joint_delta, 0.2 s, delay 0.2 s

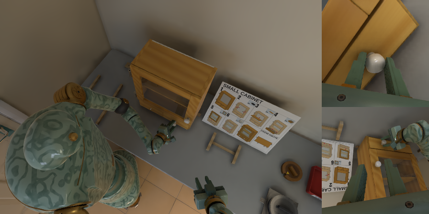R joints 66 34 -28 85 138 -128 0, 534 -190 329, 2 66 -75, -100 5 2, 30. L joints 38 13 -72 85 16 -131 -94, 511 160 56, 69 61 -38, 6 -57 -82, 30. Torso joints 357. Base. Camera 363 -218 1181, 8 41 -91, 98 -20 -1

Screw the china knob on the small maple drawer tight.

R499500500500500500500500 L589519378502670432133498 B500500500
